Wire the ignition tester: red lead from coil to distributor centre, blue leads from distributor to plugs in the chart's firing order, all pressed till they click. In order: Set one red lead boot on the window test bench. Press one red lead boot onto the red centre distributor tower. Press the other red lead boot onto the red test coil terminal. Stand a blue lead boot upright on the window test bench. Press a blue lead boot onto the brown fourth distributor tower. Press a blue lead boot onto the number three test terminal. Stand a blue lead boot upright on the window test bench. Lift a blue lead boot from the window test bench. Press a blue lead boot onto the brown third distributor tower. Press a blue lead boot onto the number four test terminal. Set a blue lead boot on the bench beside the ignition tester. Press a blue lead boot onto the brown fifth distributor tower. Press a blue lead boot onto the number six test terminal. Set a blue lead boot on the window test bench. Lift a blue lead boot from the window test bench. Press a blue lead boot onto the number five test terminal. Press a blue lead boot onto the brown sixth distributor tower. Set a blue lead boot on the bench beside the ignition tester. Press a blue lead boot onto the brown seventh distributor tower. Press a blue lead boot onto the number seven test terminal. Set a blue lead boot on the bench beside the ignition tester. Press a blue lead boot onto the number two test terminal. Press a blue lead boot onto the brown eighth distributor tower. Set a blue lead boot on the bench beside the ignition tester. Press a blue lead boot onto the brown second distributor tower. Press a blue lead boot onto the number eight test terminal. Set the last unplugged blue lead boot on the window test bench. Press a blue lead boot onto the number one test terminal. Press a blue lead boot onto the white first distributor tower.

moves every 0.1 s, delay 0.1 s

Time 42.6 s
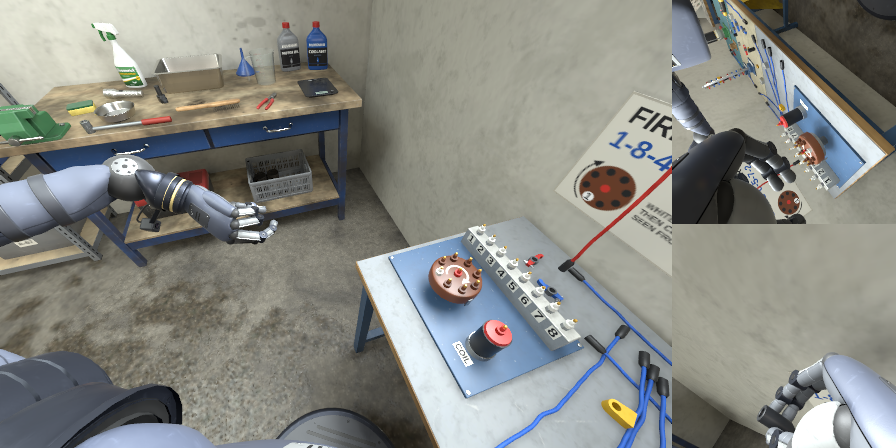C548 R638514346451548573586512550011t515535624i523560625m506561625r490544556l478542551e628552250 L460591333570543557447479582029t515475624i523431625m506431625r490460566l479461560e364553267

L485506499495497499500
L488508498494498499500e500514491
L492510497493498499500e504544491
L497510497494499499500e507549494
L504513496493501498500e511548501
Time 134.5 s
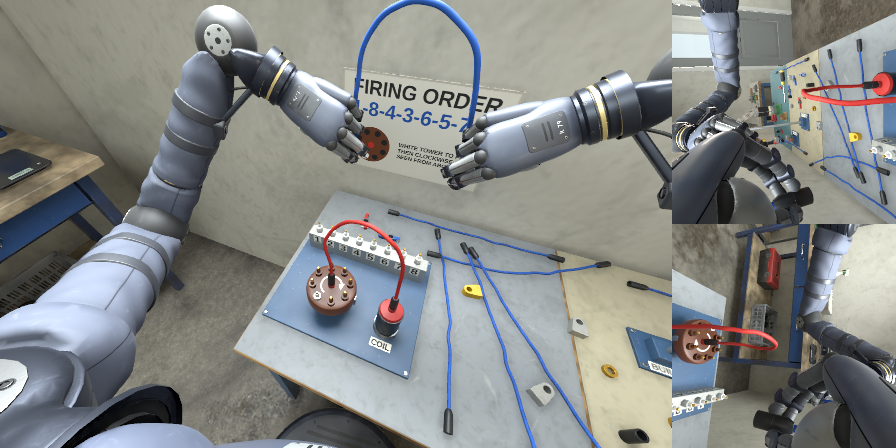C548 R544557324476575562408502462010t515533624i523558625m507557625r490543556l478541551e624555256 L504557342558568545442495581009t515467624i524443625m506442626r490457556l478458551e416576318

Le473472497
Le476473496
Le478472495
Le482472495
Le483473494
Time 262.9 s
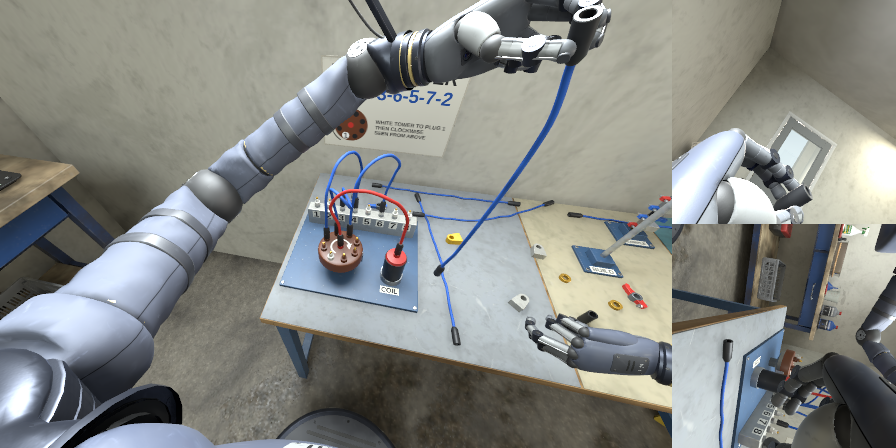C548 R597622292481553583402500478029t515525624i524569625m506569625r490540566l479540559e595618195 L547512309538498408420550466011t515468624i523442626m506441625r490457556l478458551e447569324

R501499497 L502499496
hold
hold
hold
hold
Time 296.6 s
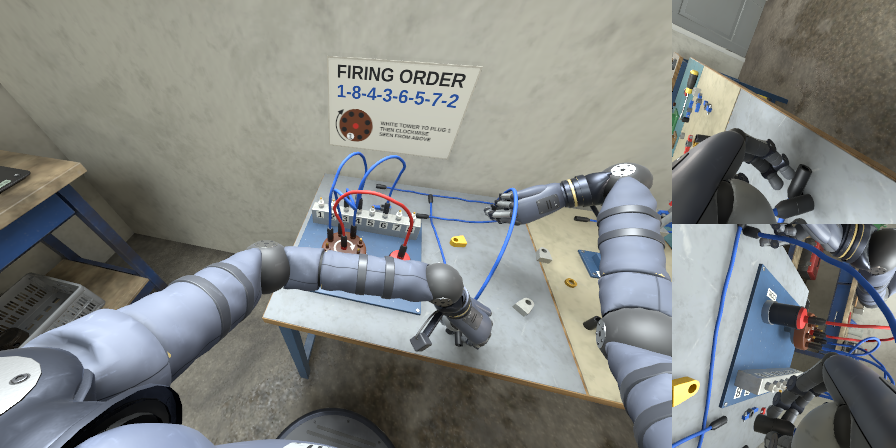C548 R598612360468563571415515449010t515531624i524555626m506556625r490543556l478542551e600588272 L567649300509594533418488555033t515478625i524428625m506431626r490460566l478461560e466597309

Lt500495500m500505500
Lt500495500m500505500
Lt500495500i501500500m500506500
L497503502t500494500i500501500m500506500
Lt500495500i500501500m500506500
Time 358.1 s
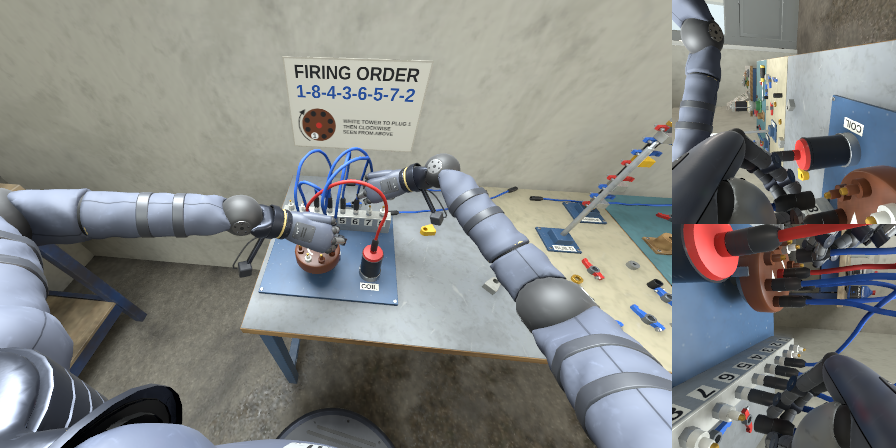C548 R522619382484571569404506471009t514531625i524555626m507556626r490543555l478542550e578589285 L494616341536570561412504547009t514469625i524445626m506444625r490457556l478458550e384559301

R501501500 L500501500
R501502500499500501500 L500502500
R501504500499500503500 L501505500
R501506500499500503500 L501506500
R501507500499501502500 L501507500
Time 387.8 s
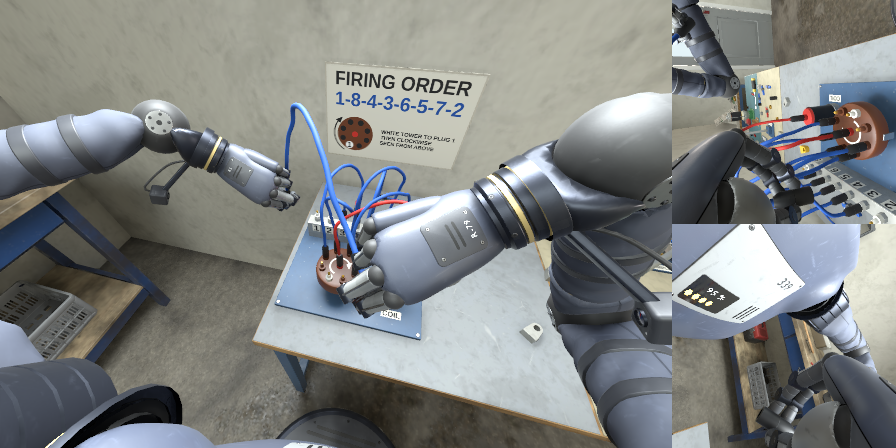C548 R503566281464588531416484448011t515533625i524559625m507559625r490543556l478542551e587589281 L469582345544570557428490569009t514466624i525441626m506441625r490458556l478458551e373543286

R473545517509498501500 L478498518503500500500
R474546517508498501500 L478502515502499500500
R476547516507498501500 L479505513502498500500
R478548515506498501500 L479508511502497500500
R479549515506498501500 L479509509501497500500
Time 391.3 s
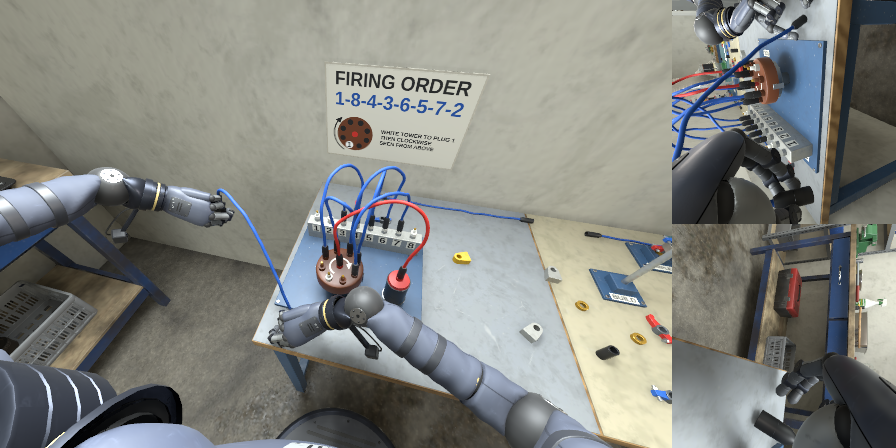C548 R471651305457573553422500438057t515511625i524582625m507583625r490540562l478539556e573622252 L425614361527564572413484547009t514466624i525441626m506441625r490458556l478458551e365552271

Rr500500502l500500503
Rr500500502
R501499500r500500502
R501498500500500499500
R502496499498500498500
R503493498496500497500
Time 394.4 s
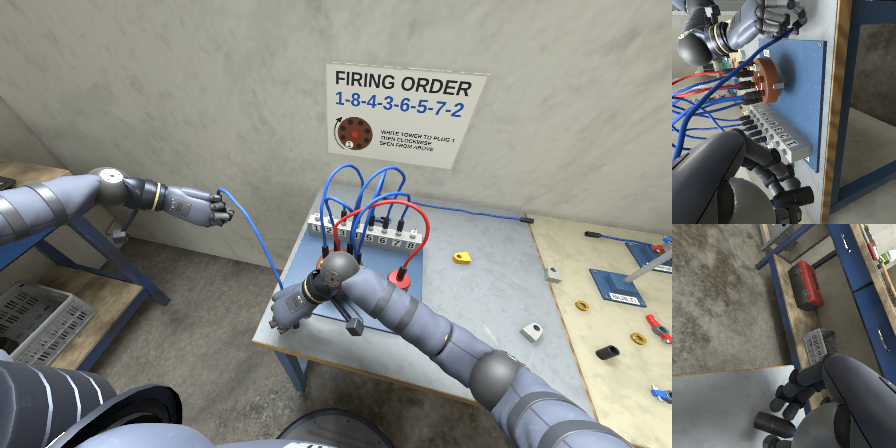C548 R471651306486596525413500450017t515529625i524561625m506561625r490540566l478539559e562615267 L425614361527564572413484547009t514466624i525441626m506441625r490458556l478458551e365552271

Rt500505500i500495500m500495500
Rt500501500i500499500m500495500
Rm500495500
Rt501507498i499496499m500498499r500500499
Rt501515496i499492498m500496497r500500497l501500498
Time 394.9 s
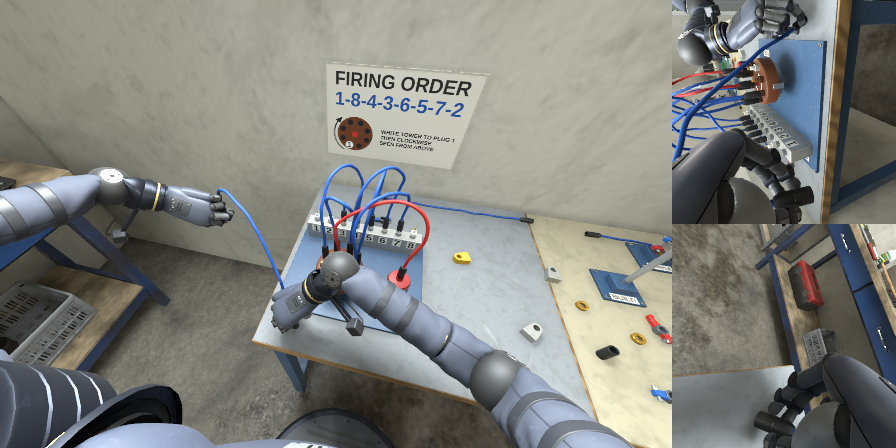C548 R471651306486596525413500450013t515530625i524559626m506556626r490540566l478539559e562615267 L425614361527564572413484547009t514466624i525441626m506441625r490458556l478458551e365552271

Rt502521494i498490497m500493496
Ri498490496r500500497l501501497
Ri498490496r500500497
Rt502520493i498489496m499492496l500500498
Rr500500497l500500498
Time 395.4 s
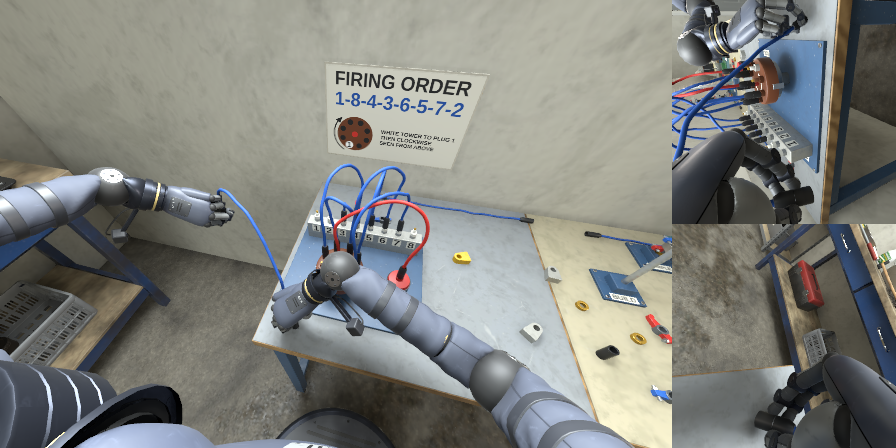C548 R471651306486596525413500450010t515532625i525558626m506556625r491540561l479540555e562615267 L425614361527564572413484547009t514466624i525441626m506441625r490458556l478458551e365552271

Rl500500498
R500499500r500500497l500501498 L500499499
R500495500 L501494497499500500500
R500488500r499501498l500501498 L503488495497501501500
R500480500501500501500 L506480492495503502500
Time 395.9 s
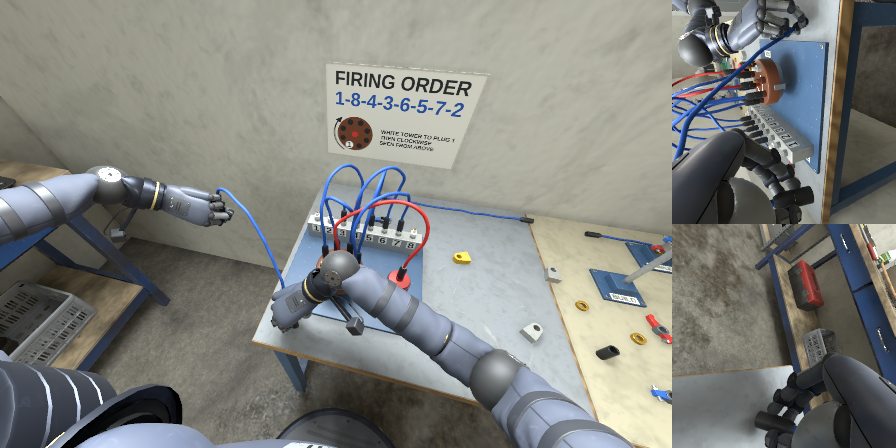C548 R471648306486596525413500450010t515532625i525558626m506556625r490540558l479541553e562615267 L426611360527565571413485547009t514466624i525441626m506441625r490458556l478458551e365552270

R500472501502500501500 L509472490493504503500
R499463503503501502500r500501499l500501499 L512464488490506504500
R498457504505501502500e498492510 L515459488489509504500
R498455505507502503500 L519459492489511504500
R499455506509503503500r500501499l500500499 L523461499490513503500e514483530
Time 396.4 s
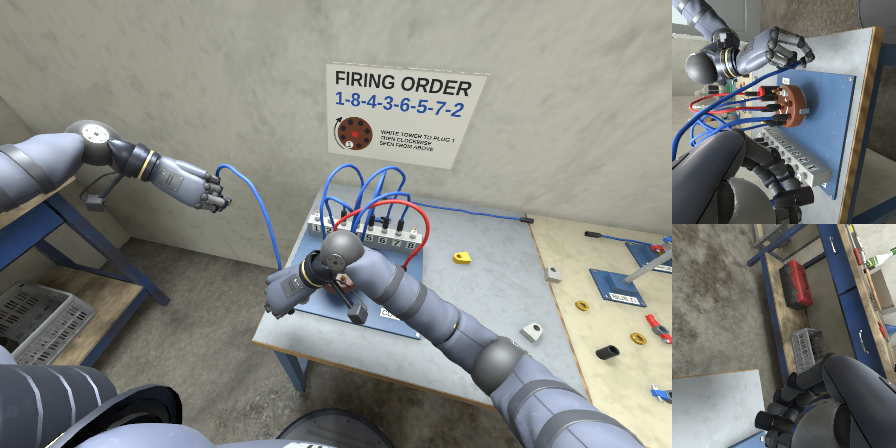C548 R471628309483593533412501452010t515532625i525558626m506556625r490542557l478542551e562611272 L433593354531578555422488561009t514466624i525441626m506441625r490458556l478458551e367549275

R501456506510504504500 L527468508491514501500e519478538
R503459505511505504500 L529475515493515500500
R505461504512506504500 L528485519496515498500
R504461504512506503500 L525494521498515495500
R503461503511505503500 L518503517500514492500
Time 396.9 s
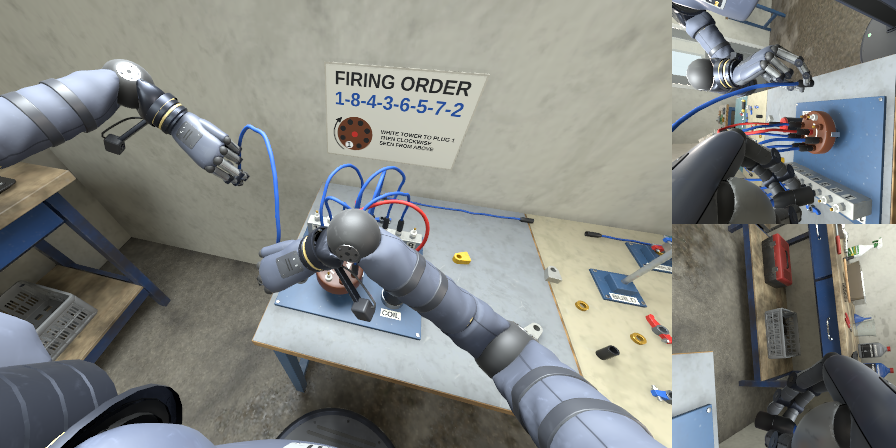C548 R472606312481583553408504461010t515532625i525558626m506556625r490542556l478542551e564606277 L447582360545582536441497581009t514466624i525441626m506441625r490458556l478458551e379541295

R502461504511505503500 L513510512502512490500
R504467505510504502500 L511517506504509488500
R507475506509503502500e501494505 L512523502504508488500e504522506
R512487507507502502500 L516527501504506489500e504527507
R516499507505502501500 L523530503503504491500
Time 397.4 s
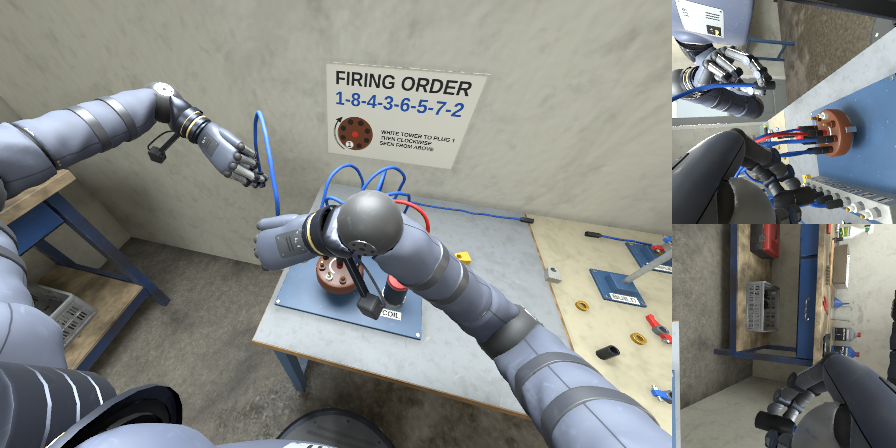C548 R476590316482571568405506469010t515532625i525558626m506556625r490542556l478542551e566601280 L457593364568567530457503590009t514466624i525441626m506441625r490458556l478458551e385549302

R522512507504502501500 L530530507502503494500
R525521506 L535529510501502497500e521533516
R526527505501501500500 L537527511501501498500e524539516
R524529505 L535526511e525535513
R522529504500501500500 L533522511e526528512
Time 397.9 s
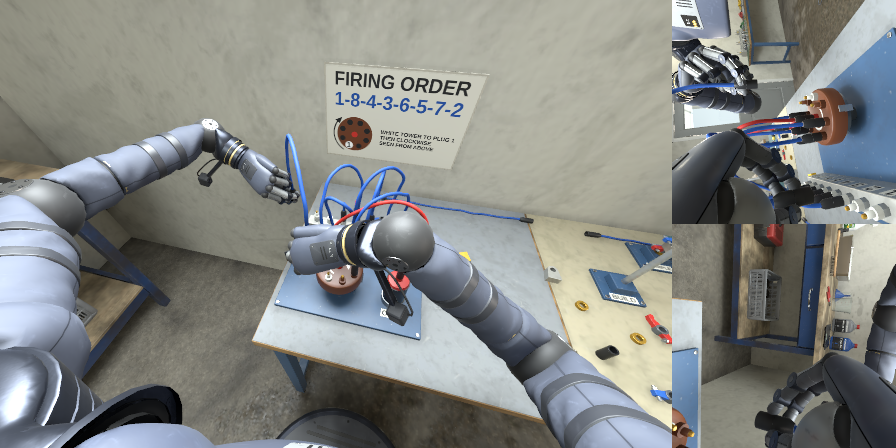C548 R488601319483569571404507471010t515532625i525558626m506556625r490542556l478542551e578608270 L474606369572563529460504592009t514466624i525441626m506441625r490458556l478458551e396565310

R521526504 L531520510e527521513
R520524503 L529518509
R519522503500501500500 L526516508
R515518503 L520514507
R512514502 L515511505
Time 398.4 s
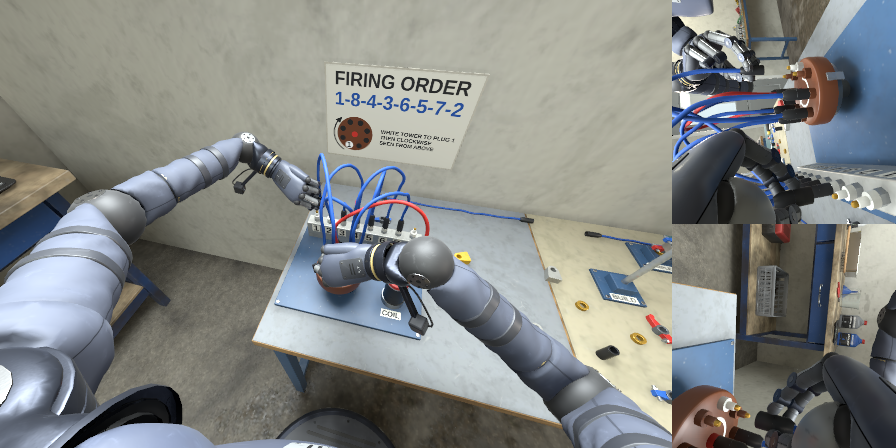C548 R498613321484569571404506472010t515533625i525558626m506556625r490542556l478542551e588611259 L488616373572563529460503592009t514466624i525441626m506441625r490458556l478458551e409573316

R508511501 L511507504500501500500
R506507501 L508505502
R503504501 L505502501
R501501500
hold
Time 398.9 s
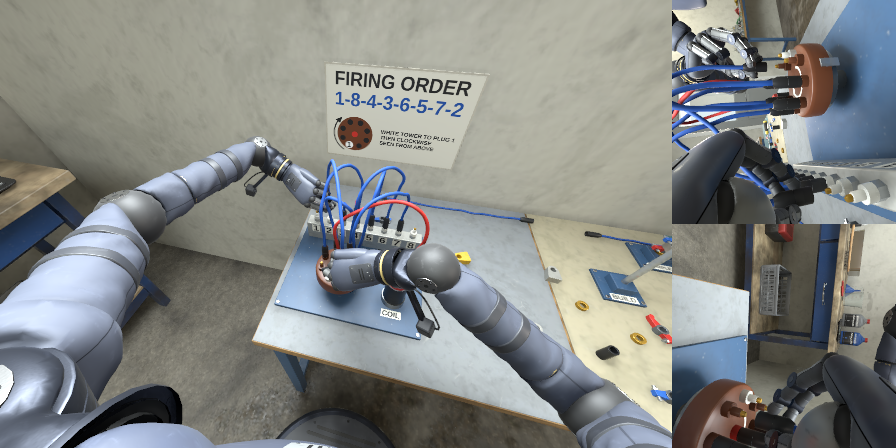C548 R501617321484569571404506472010t515533625i525558626m506556625r490542556l478542551e591612256 L492619375572563528461504592009t514466624i525441626m506441625r490458556l478458551e414574317

hold
hold
hold
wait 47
R500501500 L499501500500499499500
R500502500 L498503500499499497500
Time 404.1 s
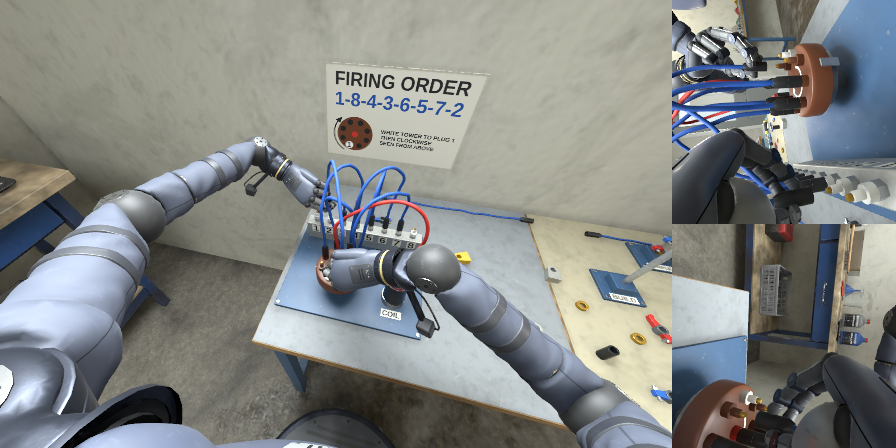C548 R501617321484569571404506472010t515533625i525558626m506556625r490542556l478542551e591612256 L492619375572563529460504592009t514466624i525441626m506441625r490458556l478458551e413575317

R501504500499500500500 L498505500499500494500
R501506501498500501500 L498507500499500493500e504515496
R501507501 L499509500499500495500e505515496
R501508500499500500500 L499509500499500496500e505512498
R500508499 L500508500e505509498
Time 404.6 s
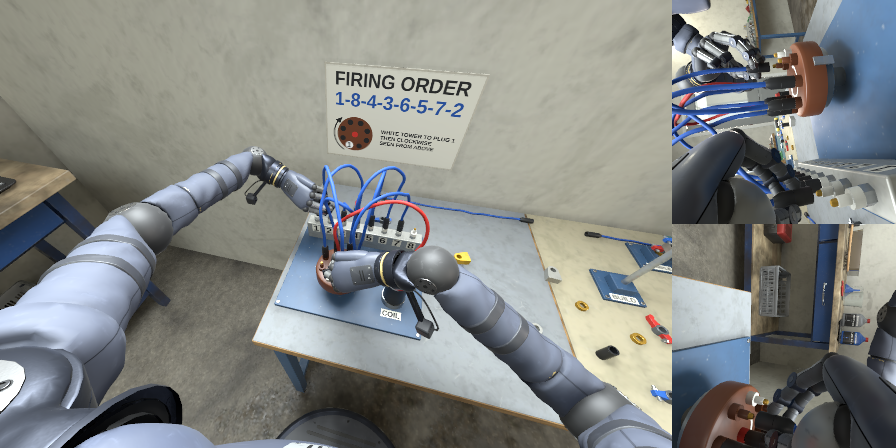C548 R501620321484570569404505472010t515533625i525558626m506556625r490542556l478542551e591612255 L491622375578556528461509592009t514466624i525441626m506441625r490458556l478458551e415581316

R500508500 L500508500e505507499
R500507500 L500507500
R500506499 L500506500
hold
hold
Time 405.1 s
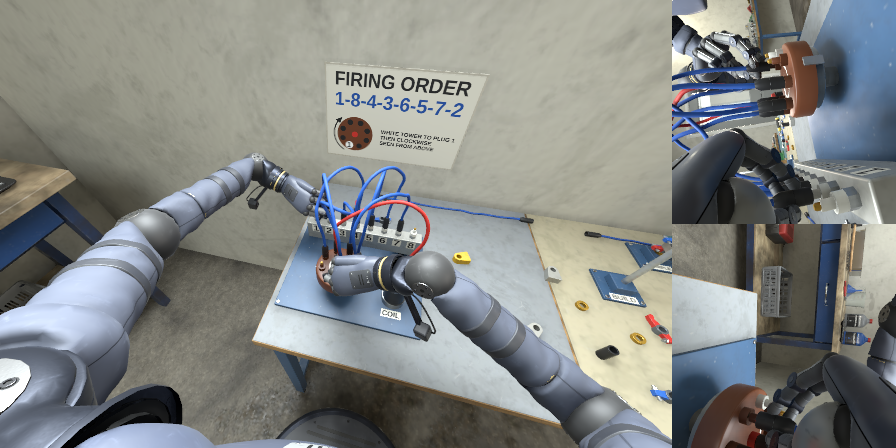C548 R501623321484570569404505472009t514533624i525557626m506557625r490542556l478542551e591613254 L491625375578556528461510592009t513466624i525441626m506441625r490458556l478458551e417583316

hold
R501505501499500500500t504529488i496485494m499487493l501500501 L499504501t505471488i496516494m500512494r500500501
R502508502499500501500t506540479i495479490m499481489 L500507502499500501500t507460479i495522490m499518490
R503512503498500501500t507541479i495478490 L500512504498500501500t507459478m499518490r500499500
R504515505497500501500t508540479r500501500 L501515506497500501500i496523489m501518490
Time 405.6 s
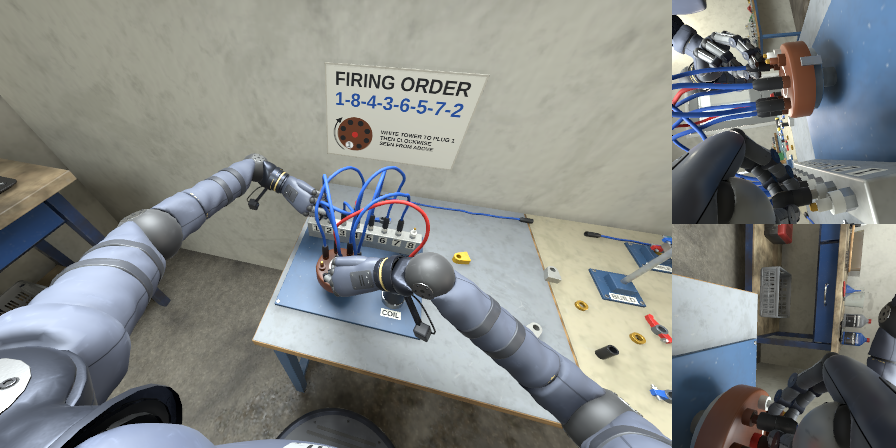C548 R501625322482570569404503472008t512534624i524557626m505557625r490542556l479542551e592614254 L491627376579556527461511592007t511464624i521440626m500443624r490457556l478458551e419584317

R505518506496500501500 L502517507496500502500m505516491
R506521507496501501500 L502521507496499503500
R506518508 L500521508497499502500
Li493522490m500520490
R504514506498500497500 L497514506500499502500
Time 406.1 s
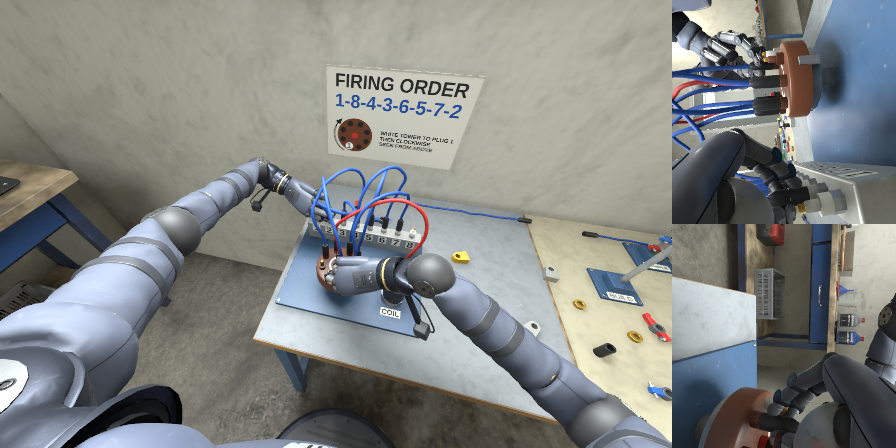C548 R502627324480571568404499472007t510534624i524557625m505557625r490543556l479542552e592614255 L492629378579557524462514591006t509463623i527442626m505440625r490457556l478458551e426584320

R502511504500500496500 L497510503502499502500
R500508502501500496500t510541479i495478490m499479489l500500499 L498505501503499501500
R499505501501501496500 L498502499503499500500
R500505501
L499502500
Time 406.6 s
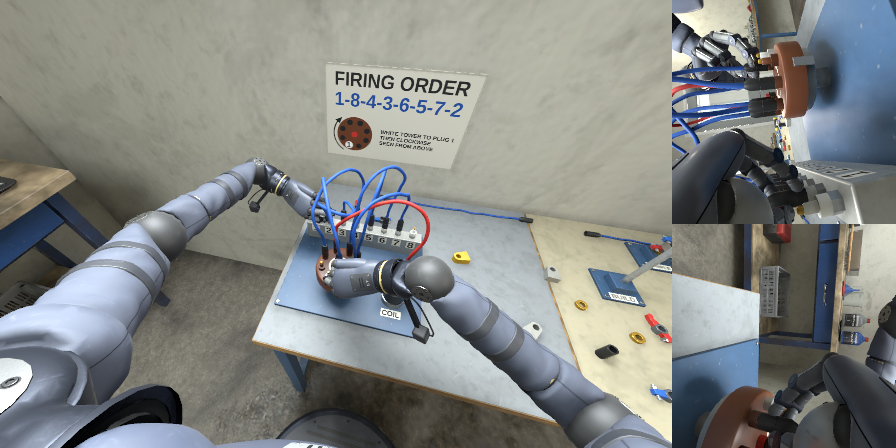C548 R501626321483570569404504473008t512533624i523556625m507556625r490543556l478542551e591614253 L491629375578556528461510591005t508463623i528445625m500441625r490457556l478458551e419585316

hold
hold
L500501501
hold
hold
hold
L500501501
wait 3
R501505501t506532487i498484494m498486493 L499501501i492518492
R501504501t501510497i500495498m499496498 Lt510473489i493512495m505514493r500501502l500501501
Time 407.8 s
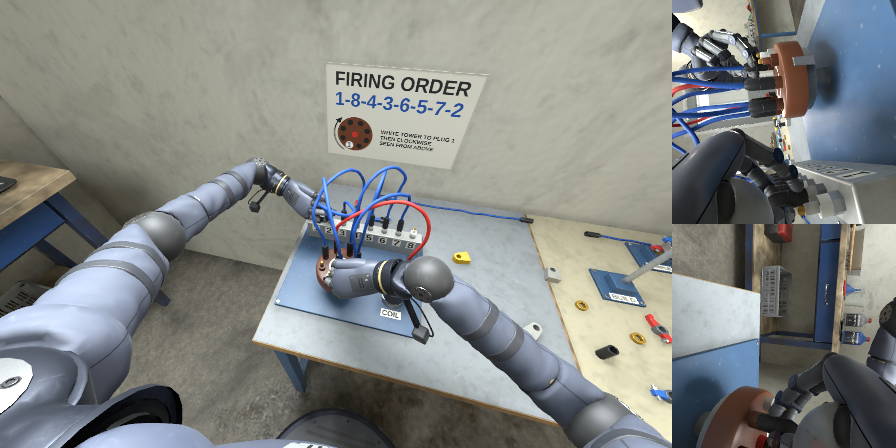C548 R501626321483570569404504473008t512533624i523556625m507556625r490543556l478542551e591614253 L492629375578556528460510591005t508464623i528445625m500441625r490457556l478458551e419585316

R501502500t500499500i500501500m501501500 L497500500t508494498i495498499m505502498r500502506l501502505
R501499498500500500500t501498500i499503500m502502500 L496499499t507509501i497490500m504493500l500502505
R501495494t501497500i499503500m501503500 L492496497500500500500t507510501i500490500m503492500
R501489491t501496500i499504500m500503500 L488492495t505511501i499491500m502493500r500500502l500501503
R498483489501500500500t502494500i500509500m500509499r500500503l500499501 L484486494t501505500i499496500m503496500r500500502l500500503
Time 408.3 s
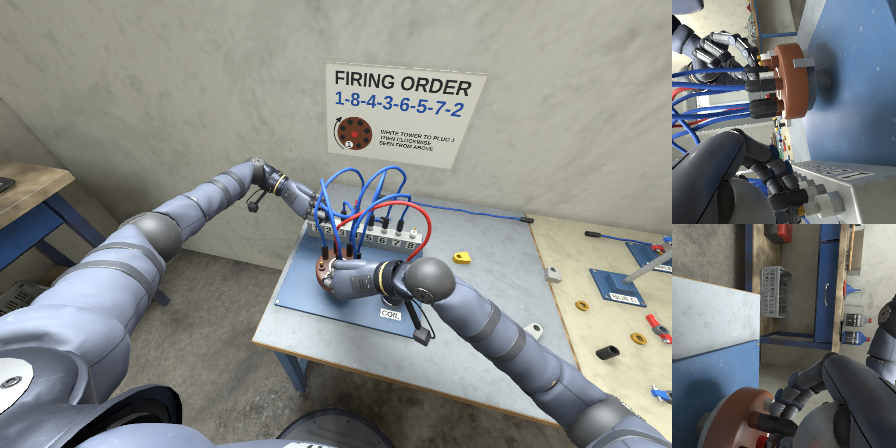C548 R501624319483570569404504473015t512529625i523559626m507560626r490543556l478542551e592614251 L489628374578557528460510591022t515471624i525434625m505433625r490459562l478460556e415584314

R495481489t502496500m500508500r500498506l501498505 L481484492i499500500m501500500r500500502
R491478490500499500500t502499500i501505500m500505500r500499504l500498504 L475482491t499499500r500500502
R486475492r500498506l500498506 L470480490500500500500l501500501
R481472493500498500500t501501500r500498504l500499504 L465477488
R477470495500498500500l501499504 L462474486500500500500r500501501l501501501e466484483
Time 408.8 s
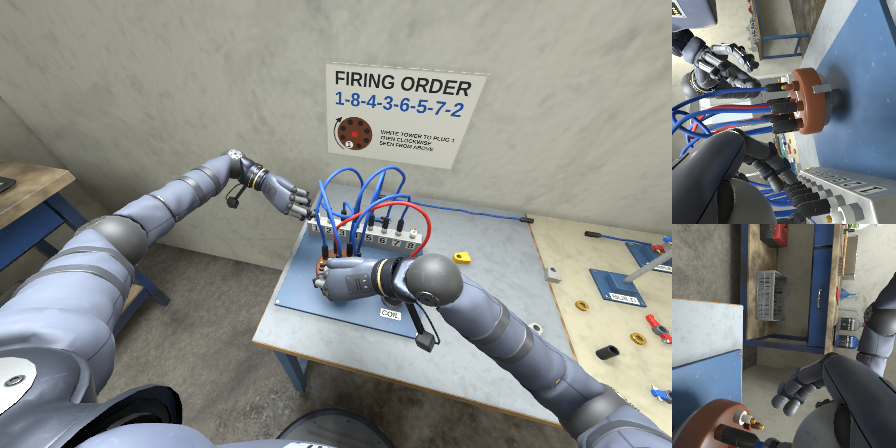C548 R497613314482570569404504472027t514526625i523567626m507567625r490541563l478539557e588612259 L476618370578556528460509591026t515474624i524433625m506432625r490459565l478460559e400580308

R475467497500498500500r500500502 L460472486e466480481
R475465498500498500500 L460471485500500500500r500501501e469482481
R481465499498498500500 L464470485500500500500
R489465501497498499500e491469533 L471470486
R503467504495500498500e506462529 L483471487501501500500
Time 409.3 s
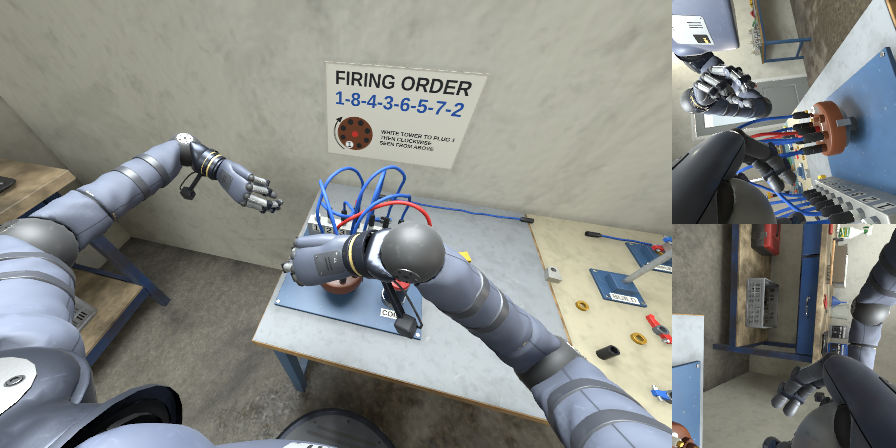C548 R485594313480571567405503468026t514526625i524567626m507567625r490540566l479539559e577602276 L456602362577556529459509591026t515474624i524433625m506432625r490460566l479461560e384571298

R516471506493501498500e517461522 L495474489502501500500
R530475508492503498500e523468512 L508476491502502500500
R540477511491505498500 L517478493502502501500
R544477514490508498500 L523479494503501501500
R544477516490510498500 L524480495503501501500
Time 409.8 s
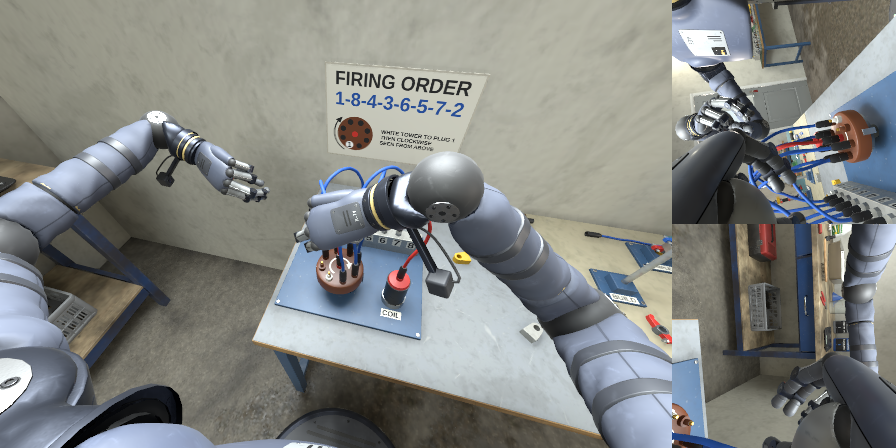C548 R498580317486580558404503472026t515526625i524567626m507567625r490540566l479539559e588586282 L457589357577556529461505592026t515474624i524433625m506432625r490460566l479461560e381567296

R540476518491513498500 L521480495503500502500
R537474519492515498500 L517480495502500502500
R534474518493517499500 L514480495502500501500
R532476517494518500500 L513480495502500501500
R532480516495518500500 L513481497503499501500
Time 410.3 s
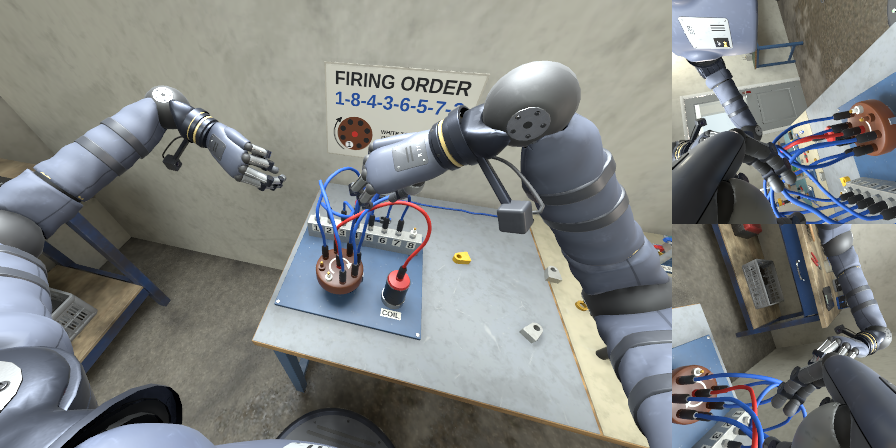C548 R520567326502589546400503499026t515526625i524567626m507567625r490540566l479539559e596574282 L467578354576557532462499592026t515474624i524433625m506432625r490460566l479461560e383564299

R532484514496519500500 L514482498503499500500e503493505
R533488512497519500500 L514484499502500499500
R534491511498519501500 L514485500502500499500
R534493510498519501500 L513485501502500499500
R533494509498519501500 L513485500502500499500
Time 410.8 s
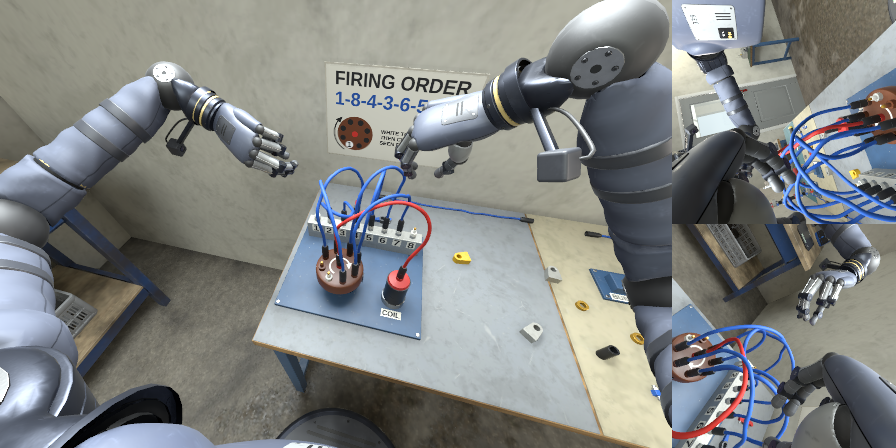C548 R538560332515592537406502533026t515526625i524567626m507567625r490540566l479539559e603568279 L474569354575555535461495592026t515474624i524433625m506432625r490460566l479461560e386562302

R532495508498519500500 L512486500503499499500
R532496508498519500500 L511486501503499499500
R530496507499519501500 L510486501502500499500
R529497507499519501500 L510486501502500498500
R525497506499517500500 L508488501
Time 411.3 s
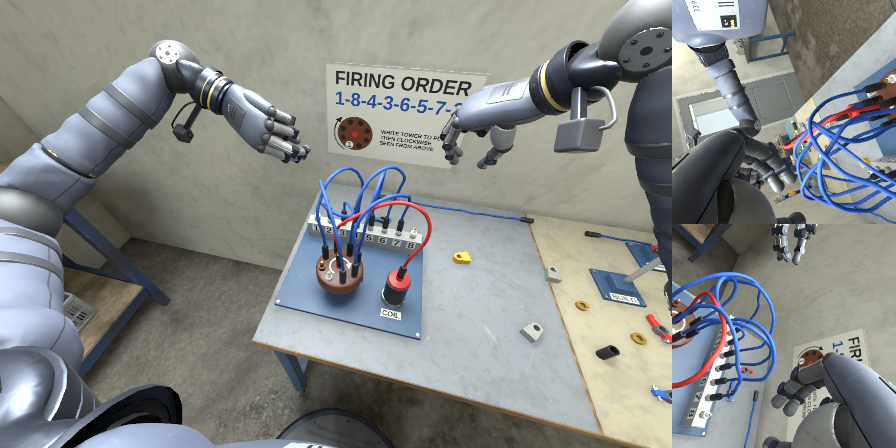C548 R555558336524593526423502564026t515526625i524567626m507567625r490540566l479539559e609565275 L480561354576553538460492591026t515474624i524433625m506432625r490460566l479461560e389561306

R520497505500514500500 L506491500501500499500
R514498503500510500500 L504493500501500499500
R510499502500507500500 L503495501
R505499501
R502500501500501500500 L500499500
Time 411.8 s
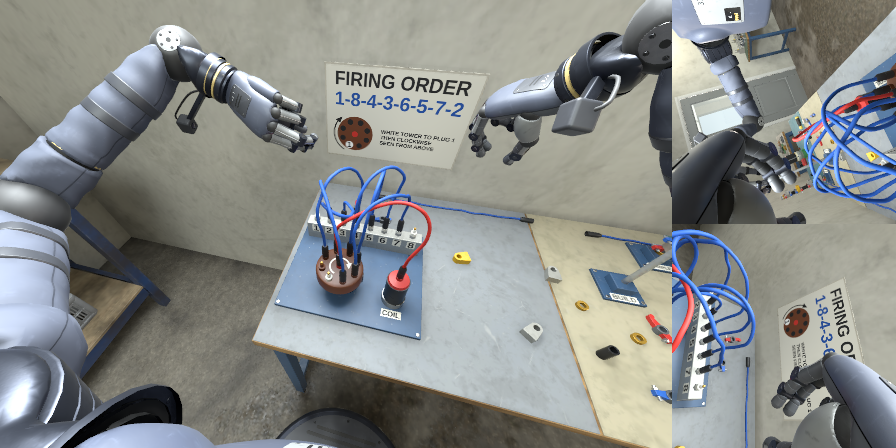C548 R564557338529594520438502578026t515526625i524567626m507567625r490540566l479539559e611564273 L483557355577550539460491591026t515474624i524433625m506432625r490460566l479461560e391560307

R500500500
hold
hold
hold
B501500504
B503500514
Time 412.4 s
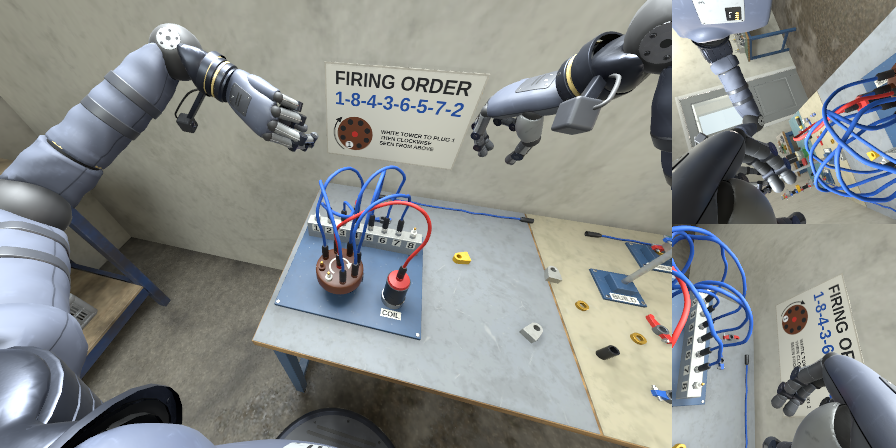C548 R564557338529594520438502578026t515526625i524567626m507567625r490540566l479539559e610564274 L483557355577550539460491591026t515474624i524433625m506432625r490460566l479461560e390560307

B505500529
R498500502 L498501501500499500500 B507500545
B510501557
R497500501 L497500500 B512501566
B513501572
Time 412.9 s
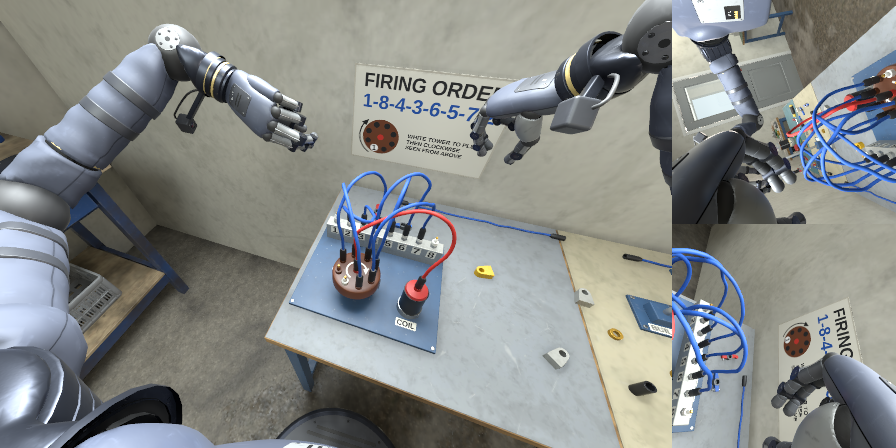C548 R564557338529594520438502578026t515526625i524567626m507567625r490540566l479539559e609564277 L483557355577551540459491591026t515474624i524433625m506432625r490460566l479461560e388560305

B513501575
B513501575
R499499499 B513501570
B511501563
B509501552
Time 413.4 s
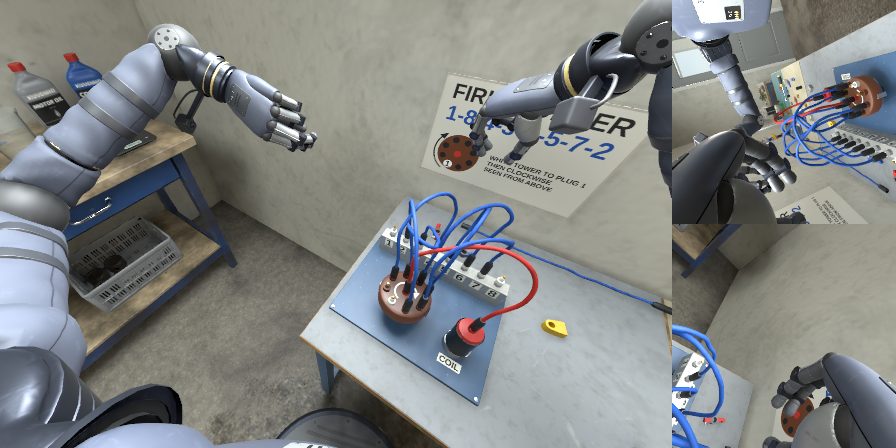C548 R564557338529594520438502578026t515526625i524567626m507567625r490540566l479539559e609564277 L483557355577550540459491591026t515474624i524433625m506432625r490460566l479461560e388560305

B507500538
R502499498 B505500522
L503499499
R503500498
hold
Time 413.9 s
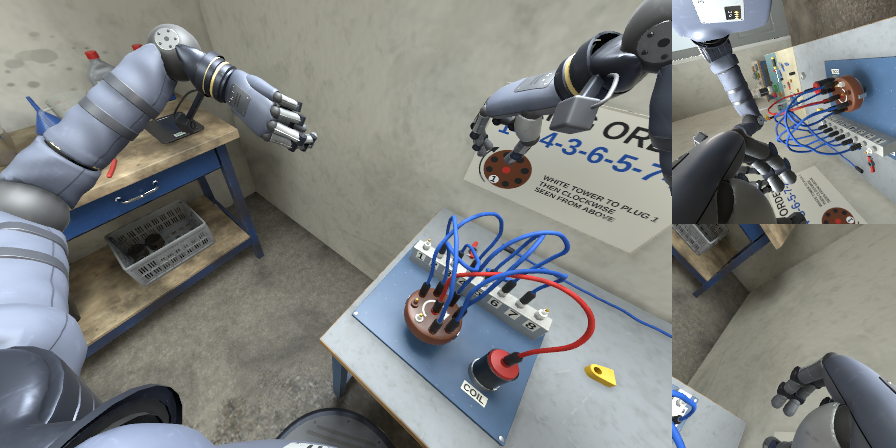C548 R564557338529594520438503578026t515526625i524567626m507567625r490540566l479539559e611564273 L483557354577550540459491591026t515474624i524433625m506432625r490460566l479461560e391560307

hold
hold
hold
R505505501500502501500t500499500i500502500m500501500 L499502498t500501500i500499500m500499500
R510511503499505502500 L499505496501500500500
